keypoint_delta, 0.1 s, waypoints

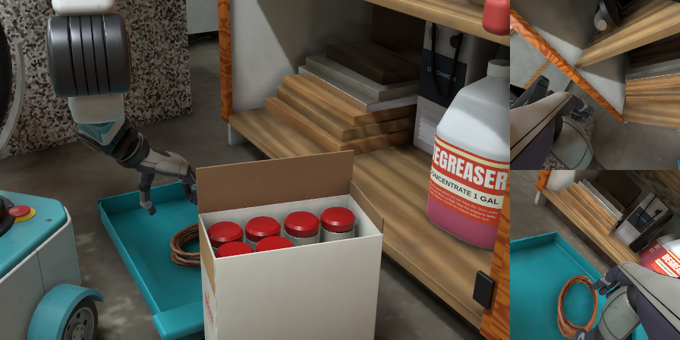R -166 602 1095, 7 100 4, 85 -8 52, 66, tips 15 7 122, 21 89 123, 4 88 122, -13 88 120, -28 90 104. L -156 253 1435, 0 100 0, -32 0 -95, 93, tips 15 10 122, 21 -103 119, 4 -105 123, -13 -106 119, -28 -102 98. Camera 737, 0 44 90, 100 1 0

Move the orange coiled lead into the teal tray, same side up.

R499464500498501498505500503t500500500i500500500m500500500r500500500l500499500 L500500500
